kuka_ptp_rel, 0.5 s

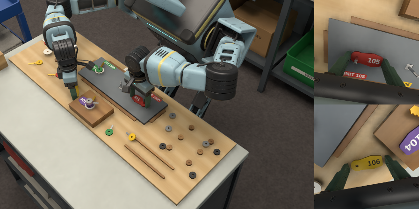R joints 125 29 -86 93 -87 95 -81, 542 -126 24, -1 0 -100, 58 81 0, 82. L joints 148 32 -107 122 -73 76 85, 406 108 37, 1 -1 -100, 2 -100 1, 71. Torso joints 333. Base. Camera 1026 804 1097, -46 -45 -76, -70 72 0

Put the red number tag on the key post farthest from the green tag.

R: PTP_REL {A1 -0.01, A2 0.02, A3 0.03, A4 0.04, A5 -0.01, A6 0.01, A7 -0.48}
R: GRIP(63.8)
L: PTP_REL {A1 -0.25, A2 -0.20, A3 -0.15, A4 -0.08, A5 -0.32, A6 -0.10, A7 0.08}
L: GRIP(85.8)
